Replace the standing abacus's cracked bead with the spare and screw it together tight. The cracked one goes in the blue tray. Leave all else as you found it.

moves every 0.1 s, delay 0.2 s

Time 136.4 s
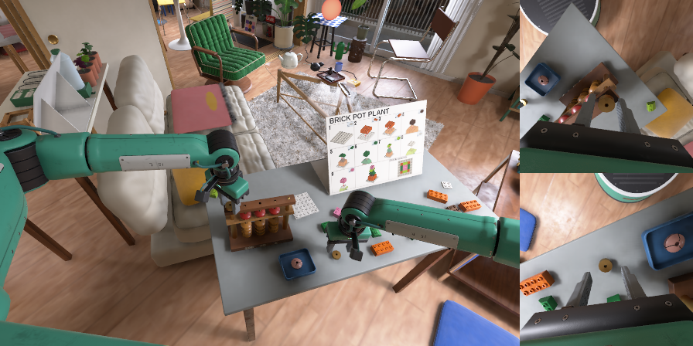C548 R560687339499600500400499494050e630597287 L478652353499600500422499562039e391578325 E507547

L500499500500466500500
L500499499500452500500e500505499
L499499499500448500500
L499499499500447500500
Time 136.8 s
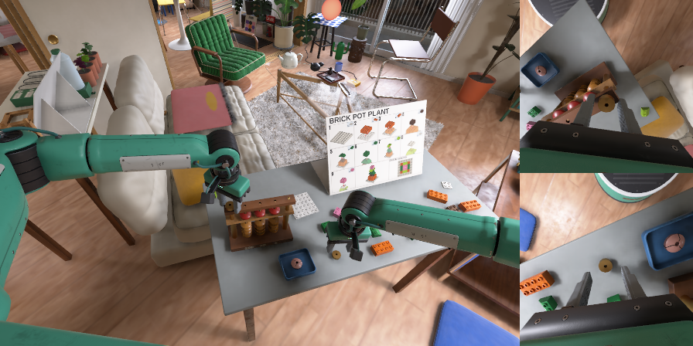C548 R560687339499600500400499494050e630597287 L478652353499600500409499541039e391580325 E507547

L500499499500446500500
L500499499500446500500
L500499499501446500500
L500499499501447500500
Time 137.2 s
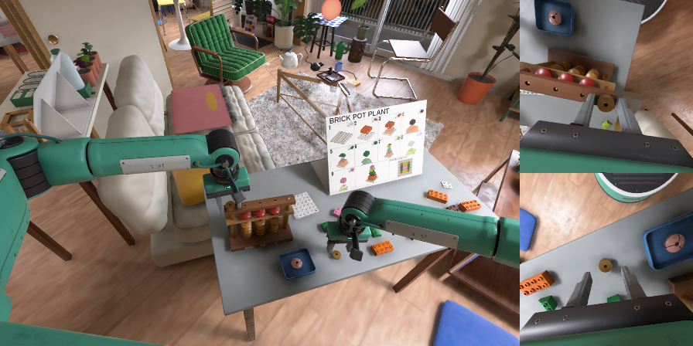C548 R560687339499600500400499494050e630597287 L478652353499600499407499464039e391583324 E507547

L500499499500448500500
L500499499500447500500
L500499499500447500500
L500499499500447500500e501507498
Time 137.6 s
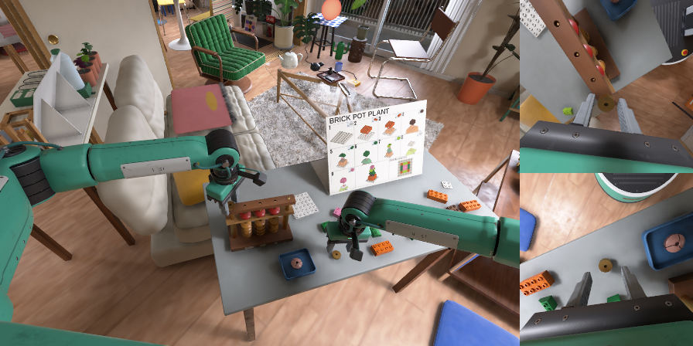C548 R560687339499600500400499494050e630597287 L478652353499600500462499408039e391587322 E507547

L499500499500446500500
L500499499500447500500
L500500499500447500500
L500499499500447500500
